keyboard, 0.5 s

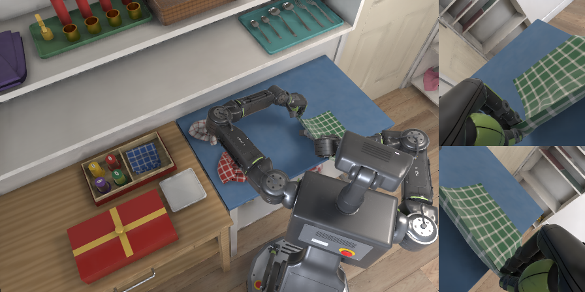R 404 1300 800, 4 100 6, 67 -7 74, 0, tips 15 39 125, 21 51 126, 4 47 126, -13 47 122, -27 49 110. L 306 1302 999, 10 99 4, -90 11 -42, 0, tips 13 -40 125, 23 -51 126, 4 -51 126, -13 -47 121, -27 -49 109. Base. Camera 2206, -3 84 54, 100 4 0

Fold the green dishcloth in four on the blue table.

R> d31 r8 w11 k1 j1 L> d32 r7 w7 k1 j2
